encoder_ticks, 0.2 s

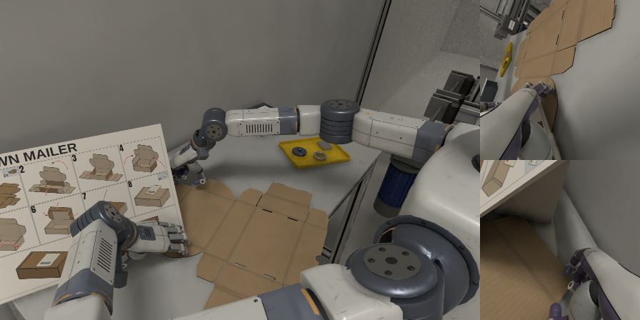R joints 81 -1 -92 45 82 -53 5, 684 80 32, -10 -9 -99, 73 67 -13, 28, tips 16 17 107, 16 77 108, 6 44 74, -10 41 66, -22 39 59. L joints 70 63 -86 90 117 -59 -100, 533 291 9, 31 -3 -95, 30 95 6, 96, tips 15 36 106, 25 -126 109, 4 -131 108, -13 -131 104, -31 -125 83. Torso joints 688. Base. Camera 41 519 675, 57 -58 -57, -68 -73 7
2966,2036,1006,2559,2980,1442,2104,28,16,17,107,16,77,108,6,44,74,-10,41,66,-22,39,59,2847,2765,1074,3068,3376,1376,905,96,15,36,106,25,-126,109,4,-131,108,-13,-131,104,-31,-125,83,688,0,0,2048

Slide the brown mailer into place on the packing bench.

2966,2029,1009,2545,2986,1436,2094,29,16,16,106,16,77,108,6,44,75,-10,41,66,-21,39,59,2848,2764,1070,3070,3365,1380,909,96,15,36,106,24,-124,110,4,-131,108,-13,-131,104,-30,-125,84,688,0,0,2048
